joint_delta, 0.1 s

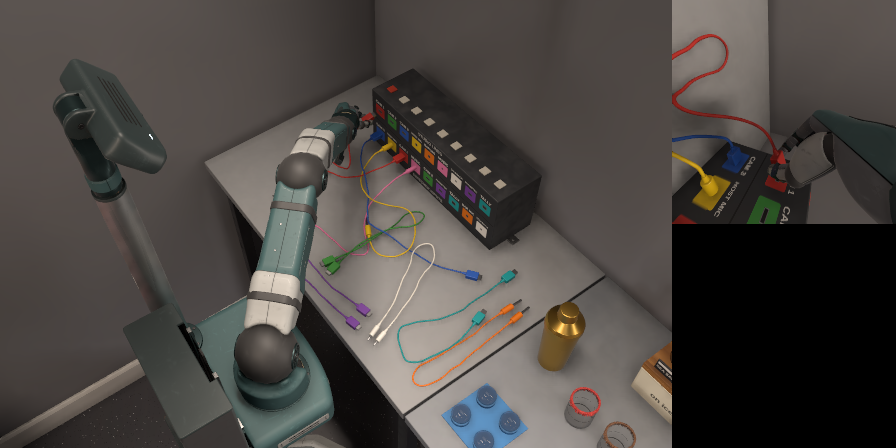R joints -46 63 63 -7 -65, 651 569 137, 79 3 -61, -3 100 1, 6, tips 15 33 124, 15 62 126, 7 45 63. Torso joints 697. Base. Camera -115 -640 1497, 29 55 -78, 84 -54 -6

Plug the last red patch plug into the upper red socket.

R500501499501500494t503517494i503482494m500500500 B500500500
